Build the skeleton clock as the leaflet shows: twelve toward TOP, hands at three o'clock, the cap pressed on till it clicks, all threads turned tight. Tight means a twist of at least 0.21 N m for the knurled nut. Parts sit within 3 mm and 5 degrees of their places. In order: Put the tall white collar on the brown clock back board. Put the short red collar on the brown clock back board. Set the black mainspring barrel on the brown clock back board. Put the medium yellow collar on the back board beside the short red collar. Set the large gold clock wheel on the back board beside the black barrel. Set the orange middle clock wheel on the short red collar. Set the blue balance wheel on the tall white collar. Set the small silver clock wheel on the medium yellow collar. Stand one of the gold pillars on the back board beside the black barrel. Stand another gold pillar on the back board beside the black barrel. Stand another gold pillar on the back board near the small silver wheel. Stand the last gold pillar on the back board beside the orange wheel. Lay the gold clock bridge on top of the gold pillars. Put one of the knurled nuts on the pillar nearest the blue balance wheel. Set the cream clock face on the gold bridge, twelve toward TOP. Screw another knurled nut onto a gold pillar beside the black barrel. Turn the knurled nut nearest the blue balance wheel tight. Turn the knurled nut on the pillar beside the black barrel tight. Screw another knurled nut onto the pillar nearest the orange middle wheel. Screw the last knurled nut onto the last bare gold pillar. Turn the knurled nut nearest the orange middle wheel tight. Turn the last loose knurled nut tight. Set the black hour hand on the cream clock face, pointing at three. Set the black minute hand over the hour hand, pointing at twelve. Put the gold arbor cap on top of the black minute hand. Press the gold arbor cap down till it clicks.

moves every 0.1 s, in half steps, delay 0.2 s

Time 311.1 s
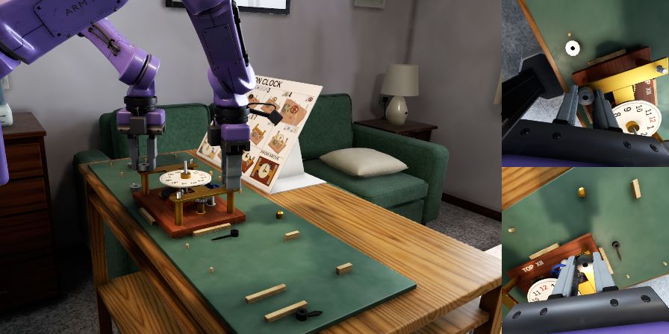C517 R491572455500600500510500401027e472472387 L441572479500600500598500482026e383488531

R500502500500644500500 L500502500500644500500e493542516
R500502500500642500500 L500502500500644500500
R500502500500642500500e471476525 L500502500500644500500e494542513
R500502500500636500500 L500502500500636500500
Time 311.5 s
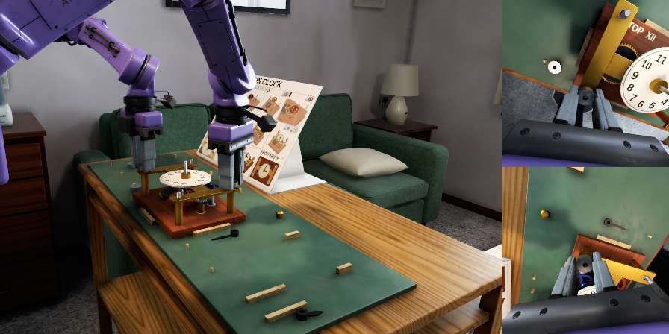C517 R491572455500600500435500424027e469469390 L441572479500600500555500417026e382495534

R500502500500598500500 L500502500500598500500
R500502500500556500500
L500502500500520500500
hold
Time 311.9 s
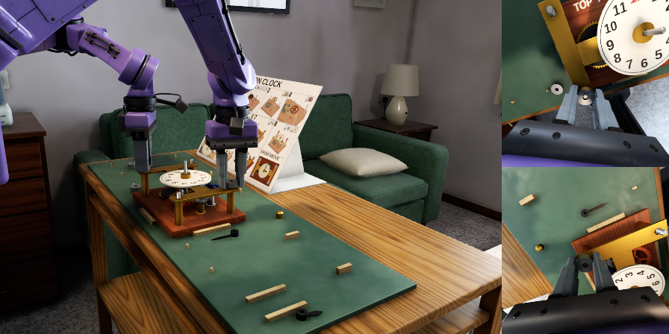C517 R491572455500600500403500475027e465466393 L441572479500600500498500400026e381500535

hold
hold
R500502500500500500510 L500502500500500500510
R500502500500500500509
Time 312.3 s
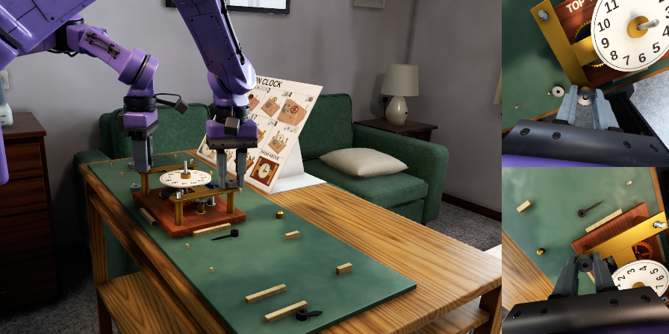C517 R491572455500600500403500478027e465466394 L441572479500600500495500400026e381500535

hold
hold
R500502500500474500500 L500502500500476500500
R500502500500430500500 L500502500500434500500e503482493
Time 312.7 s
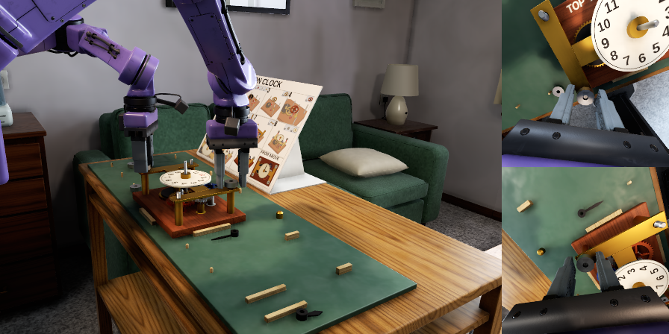C517 R491572455500600500402500478036e465466394 L441572479500600500495500400036e381500535

R500502500500388500500 L500502500500396500500
R502502499500364500500 L502502499500372500500e502464492
R499502498500354500500 L500502500500364500500
R500502500500352500500 L500502500500362500500e503460489
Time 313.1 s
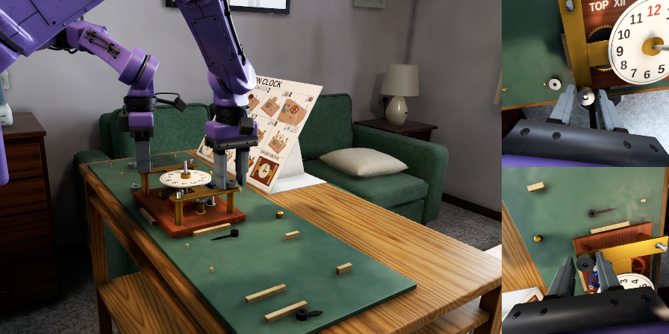C517 R491572455500600500419500442036e467468392 L441572479500600500532500405036e381498535

R499504498500352500500 L500502500500362500500
R500502500502352499500e515512482 L500502500500362500500
R500502500502352499500 L500502500500360500500
R500502500502352499500 L500502500500360500500e504452479
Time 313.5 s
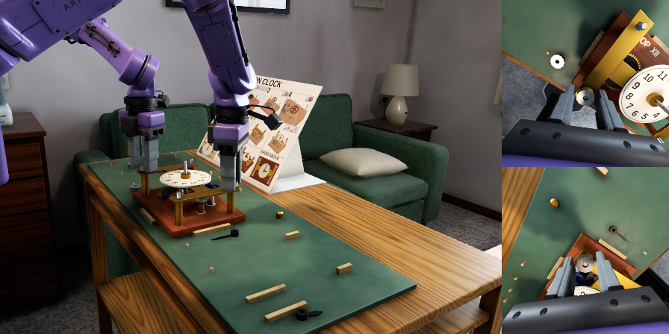C517 R491572455500600500498500400036e472472387 L441572479500600500593500463036e382490532

R500502500500352500500 L500502500500360500500
R500502500500352500500 L500502500500362500500e503454477
R500502500500350500500 L500502500500362500500
R500502500500352500500 L500502500500362500500e503452470
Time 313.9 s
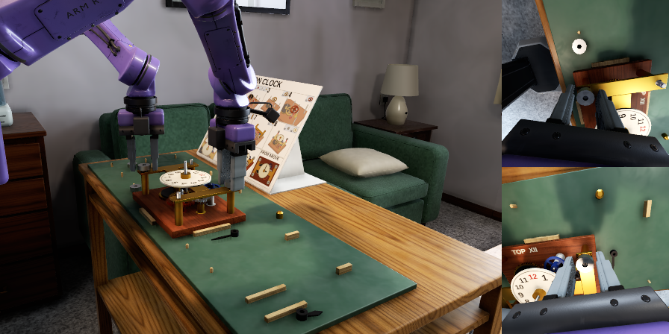C517 R491572455500600500573501432036e475475384 L441572479500600500592500540036e383482528

R500502500500352500500 L497502499498360501500
R500502500500352500500e506508491 L498502501498360501500e503450463
R500502500500352500500 L500502500498360501500
R500502500500350500500 L500502500500362500500e505448455
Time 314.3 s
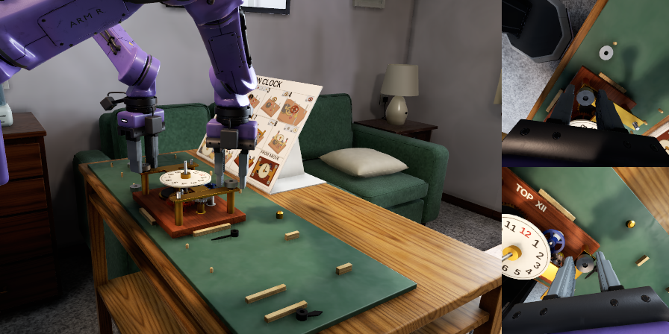C517 R491572455499600500600501509036e477478383 L441572479500600500536500593036e384474523

R500502500500350500500 L500502500500362500500
R500502500500352500500 L500502500500362500500e504448446
R499502498500378500500 L500502500500360500500
R500502500500422500500 L500502500500360500500e505452439
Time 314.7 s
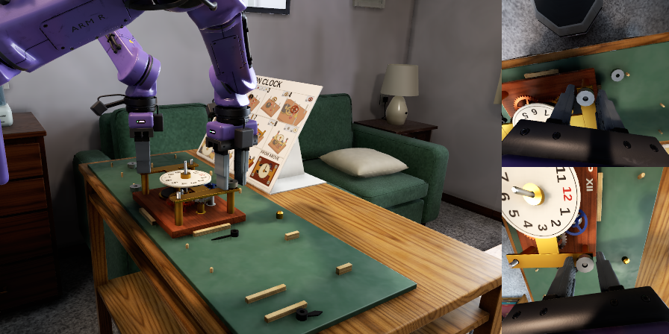C517 R491572455500600499560501580036e478479382 L441572479500600499460501592036e386466515

R500502500500462500500 L501500502500362500500
R500502500 L500500500500362500500
L501502502500386500500e503466440
L501502502500426500500
